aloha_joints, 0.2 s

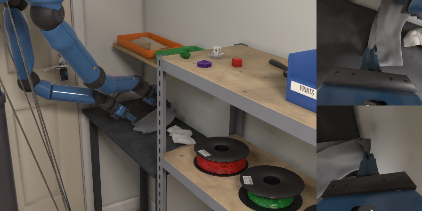R joints -29 32 44 -41 -35 144, 713 42 104, 78 1 -62, 62 0 78, 4. L joints -21 -3 83 -29 -36 -138, 550 100 39, 76 0 -65, 5 -100 5, 2. Torso joints 737. Base. Camera -367 -1725 899, 47 81 -36, 86 -50 0
[-0.369, -0.059, 1.452, -0.501, -0.621, -2.406, 0.02, -0.509, 0.564, 0.765, -0.709, -0.615, 2.513, 0.05, 0.737, 0.000, 0.000, 0.000]

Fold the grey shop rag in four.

[-0.376, -0.073, 1.466, -0.507, -0.623, -2.397, 0.03, -0.509, 0.564, 0.766, -0.710, -0.615, 2.515, 0.02, 0.737, 0.000, 0.000, 0.000]
